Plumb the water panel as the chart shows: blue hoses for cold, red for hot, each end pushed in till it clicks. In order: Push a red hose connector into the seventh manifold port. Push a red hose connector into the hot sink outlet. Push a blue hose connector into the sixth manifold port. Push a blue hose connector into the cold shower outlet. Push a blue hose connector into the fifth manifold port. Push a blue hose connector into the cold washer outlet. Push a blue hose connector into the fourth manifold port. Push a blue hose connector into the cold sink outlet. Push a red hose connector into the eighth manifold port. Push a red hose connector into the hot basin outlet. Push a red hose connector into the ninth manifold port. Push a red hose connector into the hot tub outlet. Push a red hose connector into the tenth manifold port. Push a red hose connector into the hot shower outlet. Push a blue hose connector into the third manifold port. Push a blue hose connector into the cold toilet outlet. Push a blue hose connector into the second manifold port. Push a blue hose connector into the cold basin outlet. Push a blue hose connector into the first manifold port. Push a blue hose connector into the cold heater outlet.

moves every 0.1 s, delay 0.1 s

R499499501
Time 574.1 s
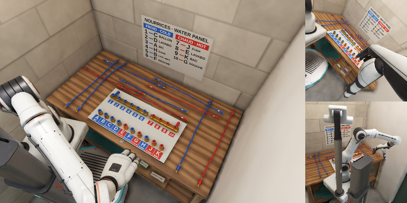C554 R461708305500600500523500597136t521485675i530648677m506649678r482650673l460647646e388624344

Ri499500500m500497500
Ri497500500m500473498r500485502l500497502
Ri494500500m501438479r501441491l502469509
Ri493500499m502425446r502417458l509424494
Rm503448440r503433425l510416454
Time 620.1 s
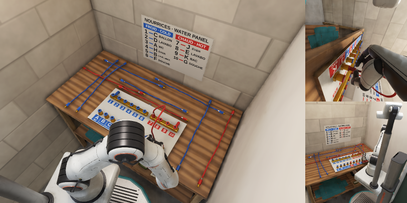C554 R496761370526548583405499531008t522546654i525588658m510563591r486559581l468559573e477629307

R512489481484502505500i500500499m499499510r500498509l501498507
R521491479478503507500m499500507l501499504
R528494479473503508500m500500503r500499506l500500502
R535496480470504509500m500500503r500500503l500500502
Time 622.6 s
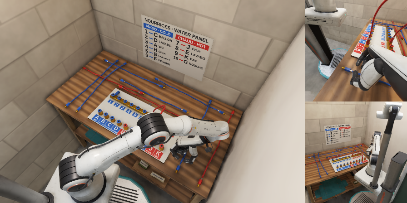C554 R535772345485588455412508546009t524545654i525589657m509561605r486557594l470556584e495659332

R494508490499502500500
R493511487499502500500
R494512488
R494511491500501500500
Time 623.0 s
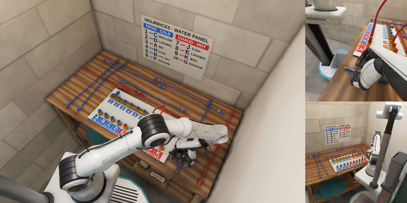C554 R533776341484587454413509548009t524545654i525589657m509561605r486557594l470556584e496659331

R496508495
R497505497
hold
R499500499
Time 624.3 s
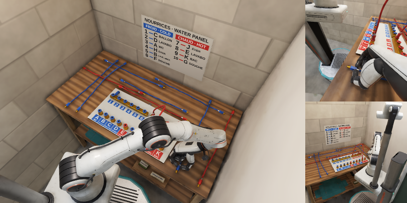C554 R532780339483587454413509548000t524550655i525582657m509561605r486557594l470556584e497660330

Rt501508495i502492495m500500498r500500498l500500499
Rt502517491i503484490m500500496r500500496l500500496
Rt503520490i504482489m500500495r500500496l501501496
Rt503516492i503485492m500500495r500500496l501501496
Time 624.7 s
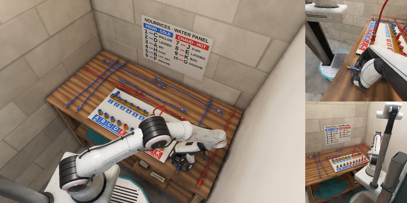C554 R532780338483587454413509548000t524550655i526581657m509561603r486557592l470556582e497660330

Rt502512494i502489494m500500495r500500496l501501497
Rt502511495i502491495m500500496r500500496l501501497
R498498500m500500496r500501496l500501497
Rm500500496r500501496l500501497
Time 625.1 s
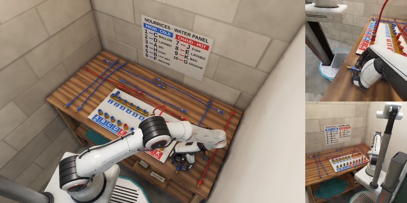C554 R532780338483587454413509548000t524550655i526581657m509562596r486557587l470557578e497660330

Rm500500496r499501496l500501497
Rm500501496r499501496l500501497
hold
R499498499m500502498r500502498
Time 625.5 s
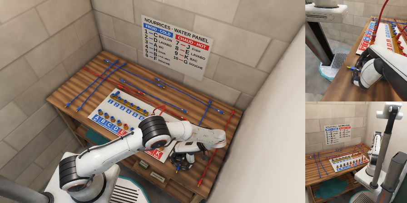C554 R532780339483587454413509548000t524550655i526581657m509562591r486558582l469559574e497660330

R499494499
R499489499
R498484498r499502499
R497479497
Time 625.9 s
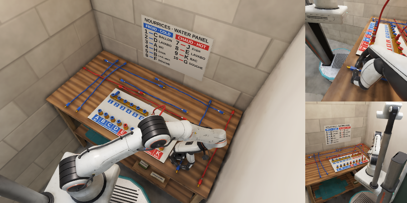C554 R532778338483587454413509548001t524550655i526581657m509564589r486560580l469559573e496659330

R496476495
R496473493
R495474492t503513493i502489494
R495473492t503516492i502486493
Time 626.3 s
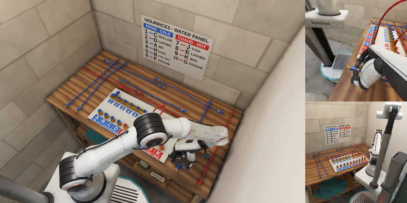C554 R531768336484588454413509548001t524550655i526581657m509564589r485561580l469559573e492651328

R495473492t504518490i503484491
R497473496500501499500t503516492i503486493l500500499
R500473500500503497500t503518490i503484491
R507472508502506493500t503517491i502485491
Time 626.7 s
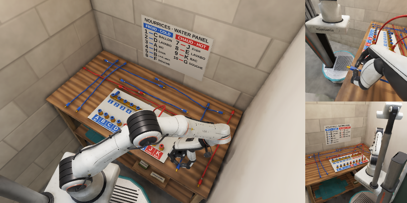C554 R529756334485588455413510548001t524550655i527581657m509564589r485561579l469559572e488643325

R515471516504510489500t503515492i502487493m500500499r500501499l500501500
R521469525506514484500t503511494i502491495
R527466533509519479500
R527463537511521477500t503513493i502489494
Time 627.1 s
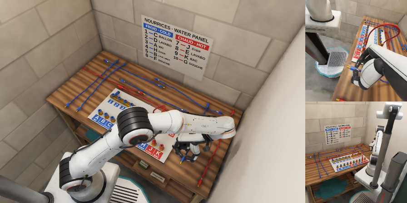C554 R536744341494592462423520561001t524550655i526581657m509564588r485562579l468560572e480634322

R526460538512522476500t503516492i503486492m500500501
R518460540512521477500t503518491i503484491
R509460543513519478500t503520489i504482489
R498462547515516480500t503522488i504480488
